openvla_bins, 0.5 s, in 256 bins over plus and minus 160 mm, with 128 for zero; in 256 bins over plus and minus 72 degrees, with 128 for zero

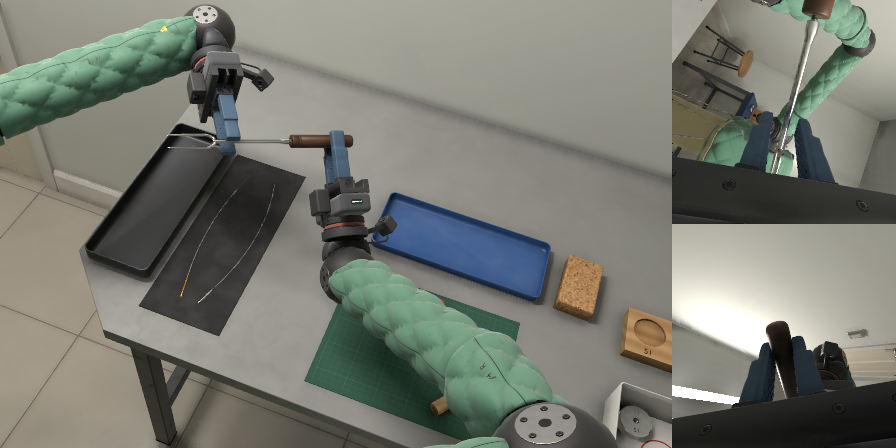R -4 -126 1089, -12 -98 15, -38 18 91, 18. L -153 -121 1028, 24 86 -45, 31 -51 -80, 24. Camera 1018, 9 -62 -78

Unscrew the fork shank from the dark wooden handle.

128 128 128 128 128 128 0 128 128 126 222 123 168 55
